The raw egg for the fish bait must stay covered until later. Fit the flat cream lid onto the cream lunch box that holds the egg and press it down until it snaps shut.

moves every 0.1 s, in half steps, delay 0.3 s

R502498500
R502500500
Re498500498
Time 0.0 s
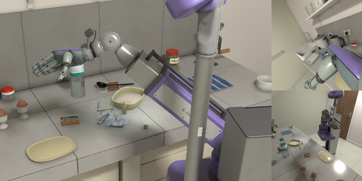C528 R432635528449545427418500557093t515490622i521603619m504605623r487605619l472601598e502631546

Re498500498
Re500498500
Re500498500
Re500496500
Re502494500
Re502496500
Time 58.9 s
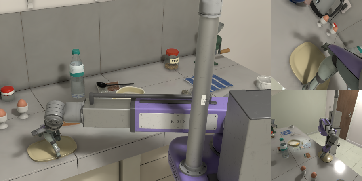C528 R423726554515599503440507580093t518480618i522631599m504632603r492525580l482532589e460673531

R502504500r500501498l501499498
R502512498502502500500r500501498l501499498
R502516498
R500512500r500501498
R499508504498500500500r499501498l502500498
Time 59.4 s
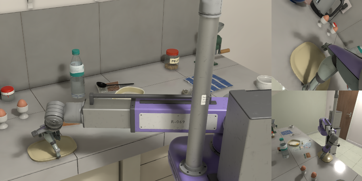C528 R423727554515599503440507580093t518480618i522631599m504632603r492525572l482529584e460673531

R499504504496500497500
R499502504
R500502502l501500498
R502502500498500500500
R502500500l501500498
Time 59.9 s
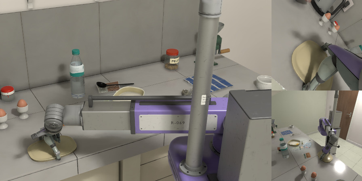C528 R423730554516599502441508580093t518480618i522631599m504632603r491526569l483529582e459676531

Rt501500500l501500498
Rt502500500l501500498
Rl501499497
Rt502500501m500498503
Rl502499497
Rt502500501m499497503
Rt502500500m499496503
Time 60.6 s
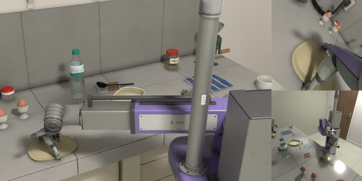C528 R423730554517599501441509580093t519480618i522631599m504632603r491526568l483528579e459676532

Rm497498503l501500498
Rt501500499m499493503
Rt502501500m501493504
Rl502500498
Rt503502501
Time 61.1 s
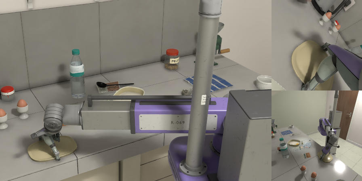C528 R423730554517599501441509580093t520479618i522631599m502629607r491526568l483528577e459676532

Rt502502500
Rl501500498
hold
Rt501503500
Rl502500497
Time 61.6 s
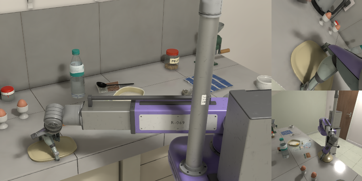C528 R423730554517599502441509580093t524479617i522631599m503627608r491526568l483528576e459676532

hold
R502498502
R502496502
R502494500
hold
hold
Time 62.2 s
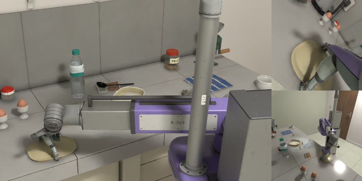C528 R423730554517599501441509580093t526481617i522631599m503628608r491526567l482528574e459676532

hold
R502496502
R502494502
R502492500
hold
hold
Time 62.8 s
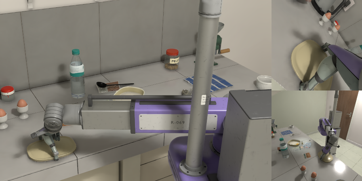C528 R423729554517599501441509580093t526481617i522631599m503628608r491526567l482528574e459675532

hold
R500498500503500494500
R500496500506500489500
R498498500508500485500
R500498500508500483500
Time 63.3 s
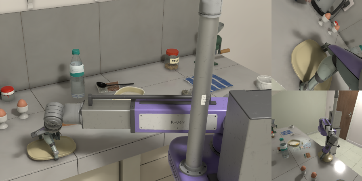C528 R423729554517599501441509580093t526481617i522631599m503628608r491526567l482528574e459675532

R500500500508500483500
R500498500508500483500
R500498500506500489500
hold
hold
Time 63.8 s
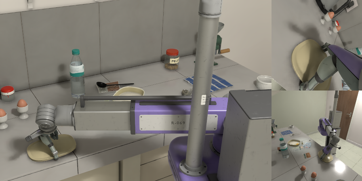C528 R423729554530595508443511581093t526481617i522631599m503628608r491526567l482528574e453675529

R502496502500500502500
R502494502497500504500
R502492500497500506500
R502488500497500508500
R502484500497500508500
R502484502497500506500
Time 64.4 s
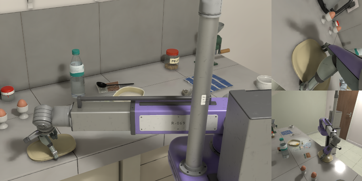C528 R423728554532594509443512581093t526481617i522631599m503628608r491526567l482528574e451675529

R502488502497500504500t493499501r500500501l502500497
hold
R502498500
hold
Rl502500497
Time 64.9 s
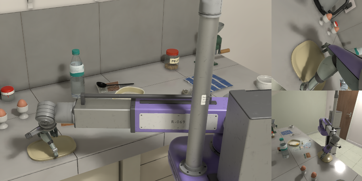C528 R423725554528596507442511581093t524482618i522631599m503623611r492526567l482528574e453672530

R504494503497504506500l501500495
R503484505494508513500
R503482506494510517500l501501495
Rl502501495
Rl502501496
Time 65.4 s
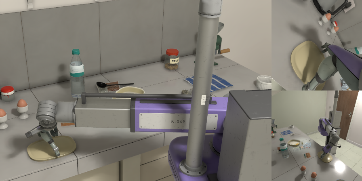C528 R423725554525597505443511582093t519480618i522631599m503623611r492526567l482528571e454672530

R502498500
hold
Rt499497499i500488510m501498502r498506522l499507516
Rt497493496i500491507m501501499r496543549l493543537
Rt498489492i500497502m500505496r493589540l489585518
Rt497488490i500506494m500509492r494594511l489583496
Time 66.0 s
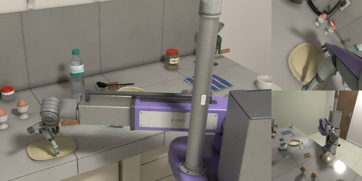C528 R423723554519598502446509583093t519480618i522631600m503623611r492526567l481529567e456670531

Rt498490490i500508493m500508494r500565486l494552478
Rm500505495r502525487l498519482
Rm500502498r502510493l500507491
Rt500499499m500501499l500504494
hold
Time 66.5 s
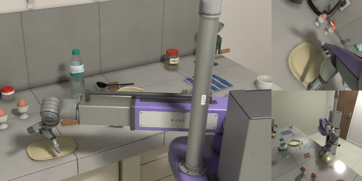C528 R423723554520598502446509583093t515465607i522629600m504631604r486626604l468619584e456670531

Rt503501503r498495506l496494507
Rt506502506r499495506l498492510
Rt504502506r499485509l500495507
Rt499503505r499485509l500496505
Rt497505504r497484508l496495505
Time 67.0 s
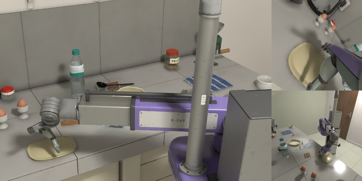C528 R423723554520598502446509583093t516464607i522631599m504632603r486630603l466621581e456670531

Rt498505503r496484506l495488510
Rt500503501r497483505l495487510
Rt500502501r499483504l496486509
Rt499500500r501483503l497486507
Rt500499499r502483501l500486506
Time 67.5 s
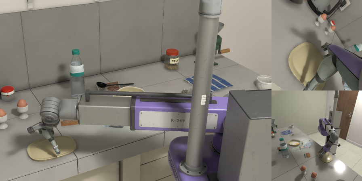C528 R423723554520598502446509583093t517471616i522631599m504632603r482607615l462609593e456670531

Rt500499500r502484500l503487505
Rt501502501r502484499l505487504
Rt500503501r502484498l505487503
Rr502484497l506487502
Rt500502500r502485495l506487501
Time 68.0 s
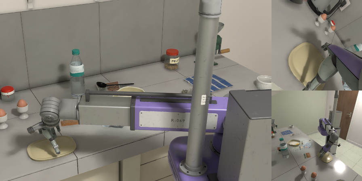C528 R423723554520598502446509583093t517474617i522631599m504632603r484580619l461587604e456670531

R502500498502500502500t500503501r502485494l506487500
R502502498504500503500t501504501r502486493l505487499
R502504498r502487492l505487498
R502504500r502487491l505487497
R502506500r502488491l505488496
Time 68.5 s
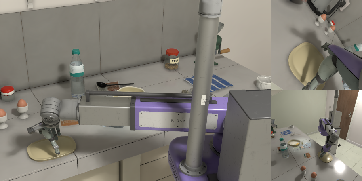C528 R423723554519598503446508584093t518477618i522631599m504632603r487555612l470567606e457670531

R502506502r502489490l505488495
R500506500r501490489l505489494
R502504500r501491489l504489493
R502506500r501492488l504490492
Rr501493488l504490492
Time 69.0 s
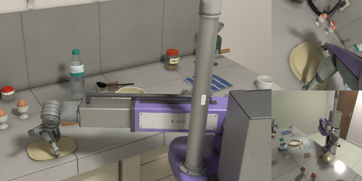C528 R423725554518598504446507584093t518480618i522631599m504632603r490536598l477547601e457672530

Rr501495489l504492492
Rr500498491l503495494
Rr500500494l502498495
Rr500501495l502499496
R502500500r500500498l502499498
